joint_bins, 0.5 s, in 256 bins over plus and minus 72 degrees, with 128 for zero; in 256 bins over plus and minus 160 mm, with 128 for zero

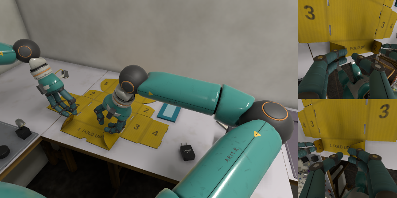R joints 117 70 -70 123 -81 64 4, 458 -41 72, 11 44 -89, -21 -87 -46, 11, tips 0 -19 145, 12 9 143, -12 8 143. L joints 124 75 -82 105 -58 69 -50, 495 109 71, -10 -44 -89, -20 -87 45, 10, tips 0 19 146, 12 -8 143, -12 -8 143. Torso joints 318. Base. Camera 45 -250 537, 77 13 -62, 18 -98 2

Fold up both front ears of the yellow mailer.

122 122 124 127 117 122 131 43 128 128 128 128 132 129 128 135 131 122 124 126 131 122 119 130 42 128 128 128 128 124 129 128 121 130 128 128 128 128
